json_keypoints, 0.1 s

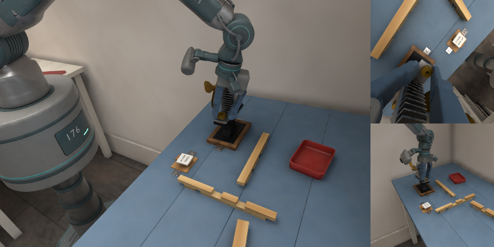R 622 110 922, -24 -2 -97, -97 -10 24, 31. Base. Camera 733 -509 1340, -28 77 -58, 96 25 -12
{"arm": {"points": [650.5, 113.2, 1039.0, 646.8, 112.9, 916.3, 597.1, 107.7, 928.6]}, "base": [0.0, 0.0, 0.000]}

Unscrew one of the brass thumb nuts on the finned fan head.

{"arm": {"points": [650.5, 112.7, 1038.8, 649.3, 113.1, 915.5, 594.6, 107.9, 929.0]}, "base": [0.1, 0.0, 0.000]}
